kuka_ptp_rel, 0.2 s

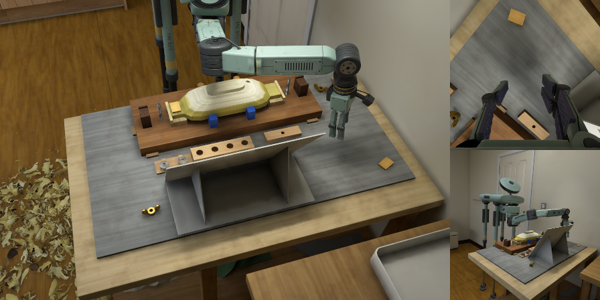R joints 18 110 -86 84 -74 88 23, 749 277 126, 10 11 -99, 70 -71 -1, 63. Torso joints 579. Base. Camera 1520 -328 1120, -60 18 -78, 28 96 1

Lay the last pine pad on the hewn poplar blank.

PTP_REL {A1 -8.06, A2 -0.95, A3 -3.47, A4 -9.87, A5 -2.33, A6 -1.04, A7 3.27}
